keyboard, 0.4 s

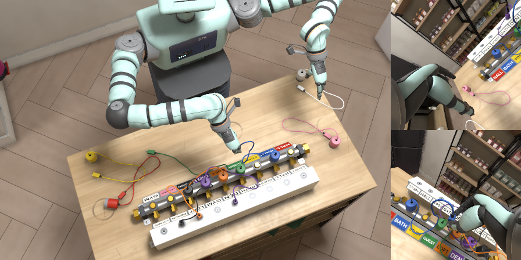R 83 1340 505, 23 97 8, 32 0 -95, 3, tips 12 28 104, 13 50 105, 5 38 53. L 349 1294 705, 0 100 0, -37 0 93, 52, tips 12 5 105, 13 -83 105, 6 -37 62. Base. Camera 1572, -4 92 39, 100 4 0

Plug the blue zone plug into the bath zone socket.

R> d32 f23 s78 i6 q6 l15 x3
